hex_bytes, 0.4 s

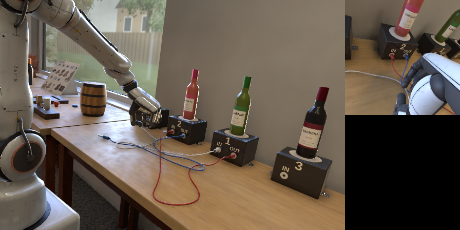R -89 280 937, -5 98 17, 99 3 17, 4, tips 24 48 155, 25 86 157, 9 62 105, -14 57 94, -30 56 84. Base. Camera 348, 3 21 98, 99 -13 0

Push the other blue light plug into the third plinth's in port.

81D5C283587A804467F927F97E28077EE8128088017FE8147FD8008158097FF7FF800800800
